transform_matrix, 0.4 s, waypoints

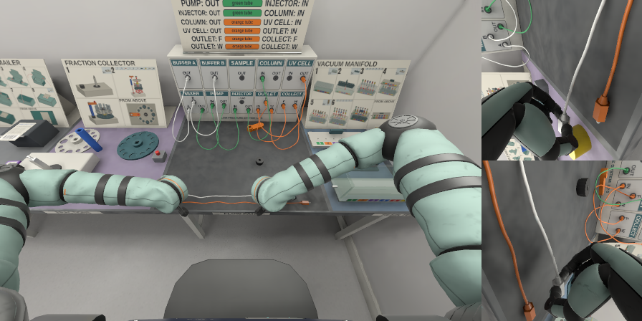R 388 -185 886, -8 -71 -70, 99 2 -13, 4, tips 15 25 91, 15 47 92, 5 38 54. L 387 294 884, -7 71 -70, -99 3 13, 4, tips 15 -27 90, 15 -49 91, 6 -37 55. Base. Head 0 46. Camera 123 1 1392, 62 0 -78, 0 -100 0
right matrix: -0.106 0.991 -0.083 0.388 0.705 0.016 -0.709 -0.185 -0.702 -0.133 -0.700 0.886; gripper: 0.004; thumb: 0.015 0.025 0.091; index: 0.015 0.047 0.092; middle: 0.005 0.038 0.054
left matrix: -0.115 -0.991 -0.073 0.387 -0.699 0.028 0.715 0.294 -0.706 0.133 -0.695 0.884; gripper: 0.004; thumb: 0.015 -0.027 0.090; index: 0.015 -0.049 0.091; middle: 0.006 -0.037 0.055
base: 0.000 0.000 0.000
head: 0.001 0.802

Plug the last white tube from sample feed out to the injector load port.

right matrix: -0.268 0.962 0.047 0.401 0.669 0.220 -0.709 -0.176 -0.693 -0.159 -0.703 0.950; gripper: 0.000; thumb: 0.015 0.031 0.088; index: 0.017 0.039 0.088; middle: 0.005 0.038 0.053
left matrix: -0.299 -0.954 0.026 0.401 -0.640 0.221 0.736 0.260 -0.708 0.203 -0.676 0.941; gripper: 0.000; thumb: 0.015 -0.033 0.088; index: 0.016 -0.042 0.088; middle: 0.006 -0.037 0.053
